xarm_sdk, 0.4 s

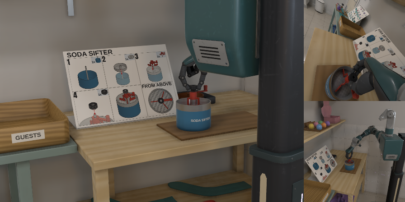R 424 -205 154, 0 0 -100, 78 63 0, 20, tips 15 30 124, 24 66 125, 6 65 125, -10 43 56, -22 41 51. Base. Camera -696 827 466, 77 -59 -23, -61 -79 -3
arm.set_servo_cartesian([424.1, -205.3, 153.6, 180.0, -0.2, 128.7])
arm.set_gripper_position(181)
arm.move_thumb(15.2, 29.8, 124.0)
arm.move_index(23.5, 65.7, 124.9)
arm.move_middle(5.6, 64.7, 124.9)
arm.move_ring(-10.4, 42.9, 55.9)
arm.move_little(-21.9, 41.4, 51.2)
base.move(0.0, 0.0, 0.0)

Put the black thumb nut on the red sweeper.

arm.set_servo_cartesian([424.0, -204.3, 151.0, 180.0, -0.4, 92.8])
arm.set_gripper_position(46)
arm.move_thumb(16.1, 44.9, 119.8)
arm.move_index(22.4, 58.8, 122.7)
arm.move_middle(5.5, 56.8, 122.4)
arm.move_ring(-10.7, 43.1, 55.8)
arm.move_little(-21.2, 40.6, 51.4)
